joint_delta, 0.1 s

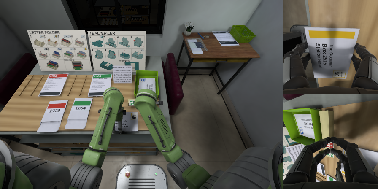R joints -34 -9 29 109 33 -131 -105, 471 -11 106, 48 2 -88, -88 0 -48, 0, tips 18 -6 147, 18 7 147, -18 5 147, -18 -8 146. L joints -14 -39 73 74 51 -141 -113, 392 139 34, 0 6 -100, 100 0 0, 115, tips 18 67 147, 18 -64 147, -18 -63 147, -18 67 147. Torso joints 737. Base. Head 0 55. Camera 104 0 723, 57 0 -82, 0 -100 0

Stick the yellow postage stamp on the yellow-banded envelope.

R444484505500487493554501t500503498i500495498m500495498r500504499 L500501498500499502499485t500485503i500521503m500526502r500475503 B500500500
